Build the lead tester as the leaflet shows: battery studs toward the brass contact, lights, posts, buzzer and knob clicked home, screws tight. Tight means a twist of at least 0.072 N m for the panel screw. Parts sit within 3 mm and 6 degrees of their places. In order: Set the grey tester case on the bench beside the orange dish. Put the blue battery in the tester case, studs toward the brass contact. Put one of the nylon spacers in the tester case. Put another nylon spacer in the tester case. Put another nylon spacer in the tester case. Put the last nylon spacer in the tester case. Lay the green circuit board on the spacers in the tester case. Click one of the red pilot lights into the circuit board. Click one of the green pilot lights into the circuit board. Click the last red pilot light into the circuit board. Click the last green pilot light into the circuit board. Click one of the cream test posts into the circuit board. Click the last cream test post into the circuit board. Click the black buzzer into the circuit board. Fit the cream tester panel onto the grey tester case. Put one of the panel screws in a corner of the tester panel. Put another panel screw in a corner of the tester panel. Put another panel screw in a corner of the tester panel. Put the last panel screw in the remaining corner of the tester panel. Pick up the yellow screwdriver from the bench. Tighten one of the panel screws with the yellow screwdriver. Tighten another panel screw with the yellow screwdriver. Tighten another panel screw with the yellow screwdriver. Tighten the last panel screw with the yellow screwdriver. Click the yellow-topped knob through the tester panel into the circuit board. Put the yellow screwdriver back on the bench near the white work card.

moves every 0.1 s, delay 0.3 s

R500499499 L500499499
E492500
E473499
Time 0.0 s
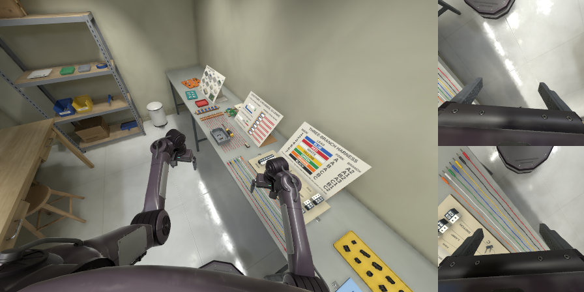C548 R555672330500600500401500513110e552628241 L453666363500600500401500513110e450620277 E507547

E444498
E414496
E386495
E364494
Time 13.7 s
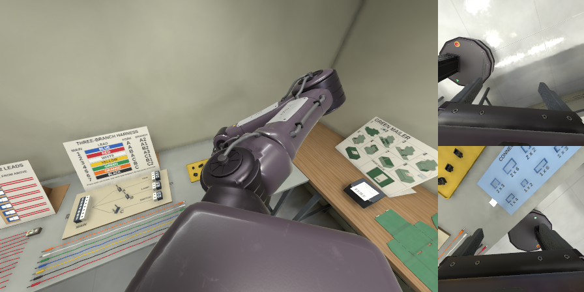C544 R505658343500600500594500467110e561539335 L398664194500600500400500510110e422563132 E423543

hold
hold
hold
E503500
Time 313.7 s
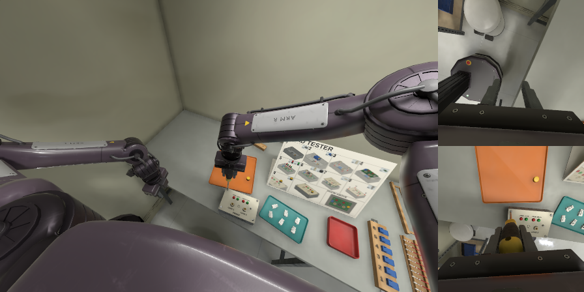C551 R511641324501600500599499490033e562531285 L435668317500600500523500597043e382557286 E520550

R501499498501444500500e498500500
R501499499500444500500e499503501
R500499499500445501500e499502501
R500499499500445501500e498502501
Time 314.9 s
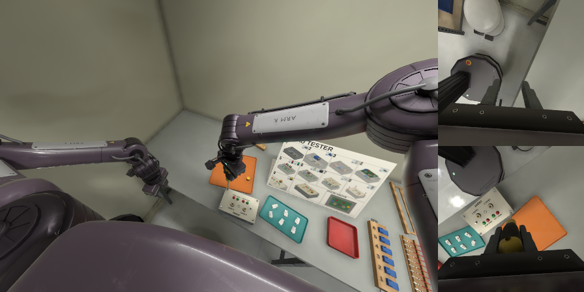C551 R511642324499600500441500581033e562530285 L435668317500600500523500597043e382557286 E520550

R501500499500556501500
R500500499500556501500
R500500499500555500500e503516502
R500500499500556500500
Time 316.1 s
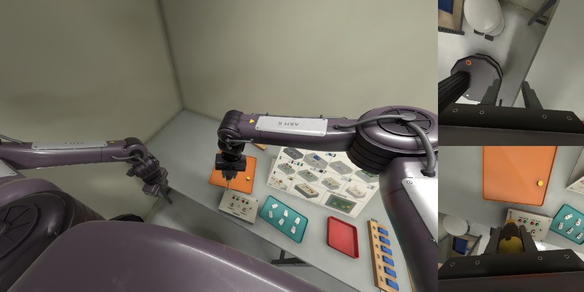C551 R511644324501600500598499483033e569547287 L435668317500600500523500597043e382557286 E520550

R500500498501555500500e500500500
R500500498501555500500e500500500
R500500499500555500500e500501500
R500500499500556501500e500502500
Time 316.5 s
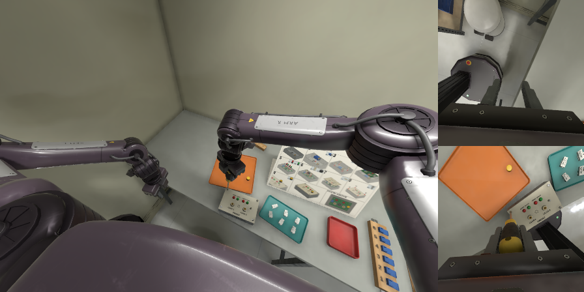C551 R511643324501600499551499414033e569546287 L435668317500600500523500597043e381557286 E520550

R500500499500556500500e499502501
R500500499500555500500e499505501
R500500499501551500500e499500500
R500500499501532501500
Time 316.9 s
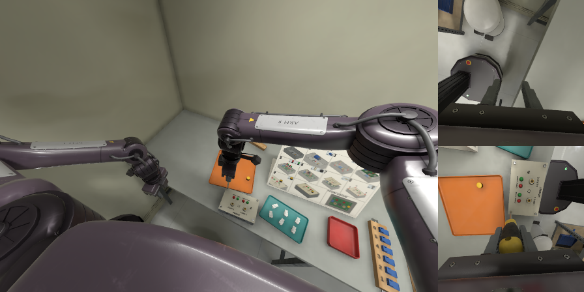C551 R511643323501600499468499405033e569546287 L435667317500600500523500597043e381557285 E520550

hold
Re499497500
hold
R500500499
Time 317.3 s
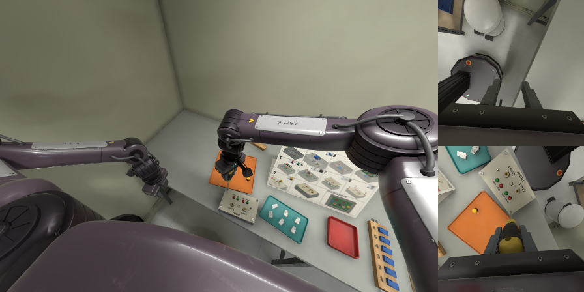C551 R511643323500600499420499440033e569546287 L435668317500600500523500597043e382557286 E520550

hold
R500497499
R500494499501496501500
R500493499501476501500
R502496498500455500500
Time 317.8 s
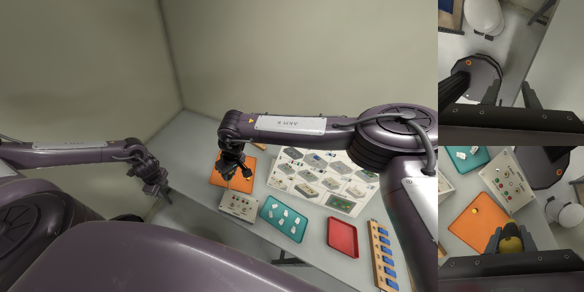C551 R511643324500600499420499440033e569545287 L435668317500600500523500597043e382557286 E520550

R501498498500446500500e490483499
R501499498501445500500
R501499499501445500500
R501499499500445500500e486483498
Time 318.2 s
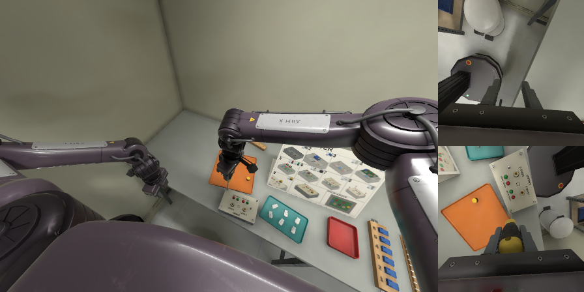C551 R511641323500600499447499415033e568542287 L435668317500600500523500597043e381557286 E520550

R501499499501445500500
R501499499501445500500e491490498
R501499498500445500500e497500500
R501499499500445500500e499500500
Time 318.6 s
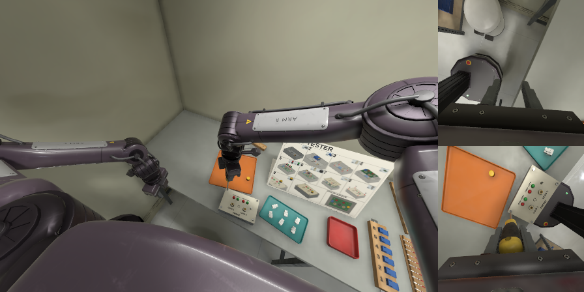C551 R511642323500600499529499404033e564534286 L435668317500600500523500597043e382557286 E520550

R501499499501445501500e498499500
R500499499501444501500e499500500
R500499498500444500500e500503501
R500499498500445500500e498501501
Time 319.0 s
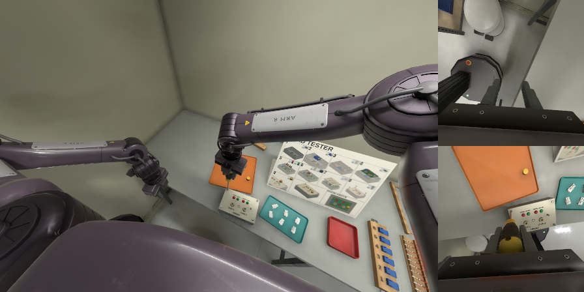C551 R511641324501600500591499459033e562531285 L435668317500600500523500597043e382557286 E520550

R501499499501445500500e498499500
R501499499501445500500e499501500
R501499498500445500500e500503501
R501499498500444501500e498501501
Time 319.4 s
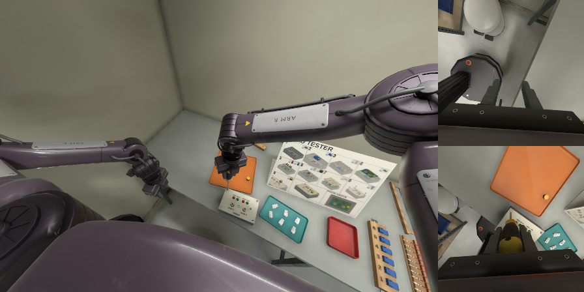C551 R511642324500600500586500551033e562531285 L435668317500600500523500597043e382557286 E520550

R501499499500444501500e497499500
R500499498500445500500e497500500
R500499498501445500500e498503501
R500500498501448500500e497499500
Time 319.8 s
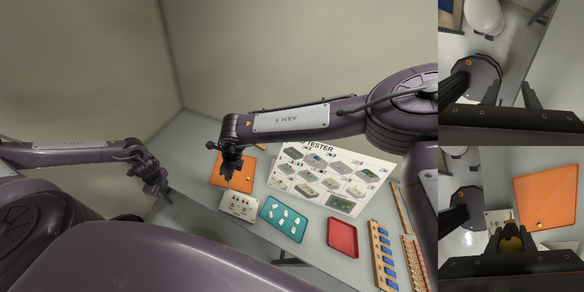C551 R511642324499600500528500596033e563531285 L435668317500600500523500597043e382557286 E520550

R501503498500468500500
R501505499500493500500
R500504499500522500500
R500501499500545500500
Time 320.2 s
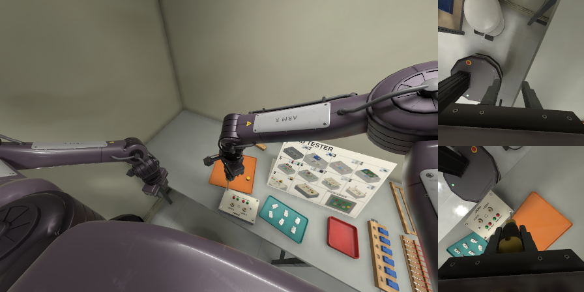C551 R511642323499600500448499585033e562530285 L435668317500600500523500597043e382557286 E520550

R501500499500554501500
R501500499500556501500
R501500499500556501500
R500500499500556500500
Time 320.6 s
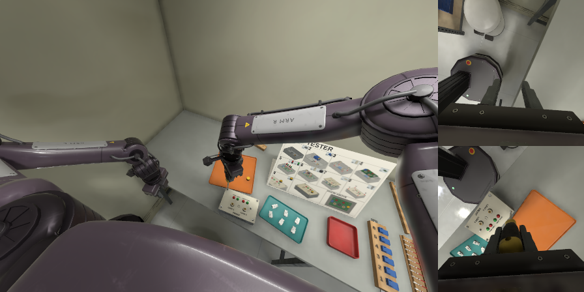C551 R511643324500600500471500596033e563534286 L435668317500600500523500597043e382557286 E520550

R500500499500556500500e504516502
R500500499500555500500
R501500499500555501500
R501500498501556501500e502505500
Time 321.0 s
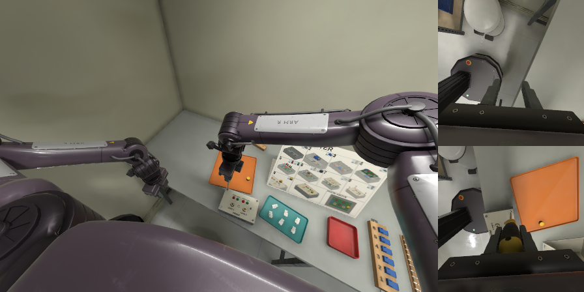C551 R511643324500600500554500584033e567542287 L435668317500600500523500597043e381557286 E520550

R500500499501556501500
R500500499500555500500e496503501
R500500499500555500500e497496500
R500500499500555500500e499499500
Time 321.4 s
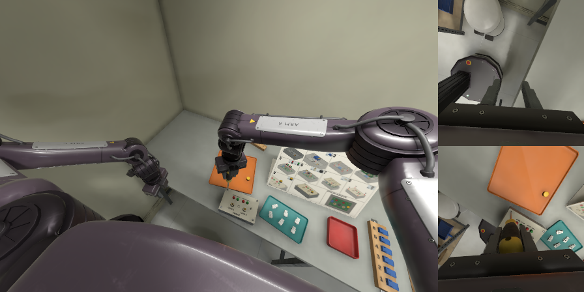C551 R511643323500600500599500514033e569546287 L435668317500600500523500597043e382557286 E520550

R500500499500555500500e497502501
R500500499501556500500e497500501
R500500498501556500500e500501500
R500500499501555500500e500501500
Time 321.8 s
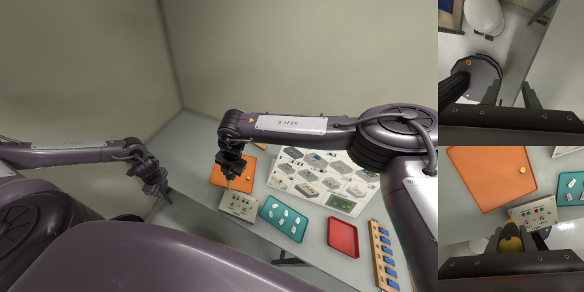C551 R511643324501600499576499435033e569546287 L435667317500600500523500597043e381557286 E520550

R500500499500555501500e501503500
R500500499500556501500e501502500
R500500499500556500500e500499500
R500500499500551500500e501501500
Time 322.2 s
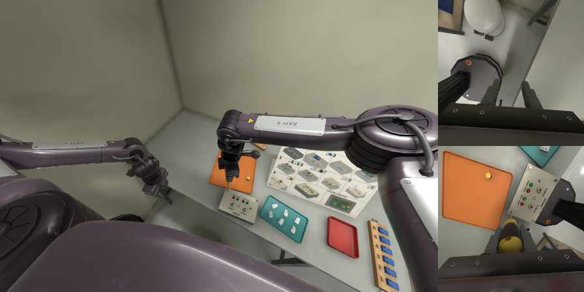C551 R511643323501600499500499400033e568546287 L435668317500600500523500597043e381557286 E520550

R500500499501531501500
R501500499501511501500
hold
hold
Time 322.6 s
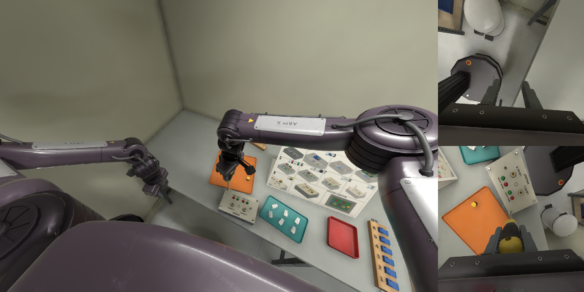C551 R511643323500600499426499433033e569546287 L435668317500600500523500597043e381557286 E520550

R500497499
R500494499501495500500
R500493499501476500500
R501496498500455500500
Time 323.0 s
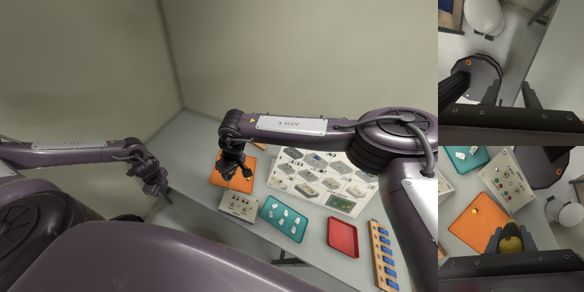C551 R511643324500600499420499440033e569547287 L435668317500600500523500597043e381557286 E520550

R501499498500446500500e489484500
R501499499500445500500
R501499499501445500500e490481498
R501499498501445501500
